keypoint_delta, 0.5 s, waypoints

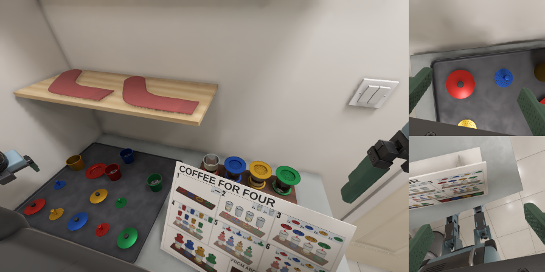R 254 205 101, 0 100 0, 92 0 -39, 110. L -628 464 329, -38 89 26, 57 1 82, 104. Base. Head 15 40. Camera 619, 0 64 77, 100 0 0

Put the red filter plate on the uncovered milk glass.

R500500500 L529493544594499484505499597 B500500500 E499500
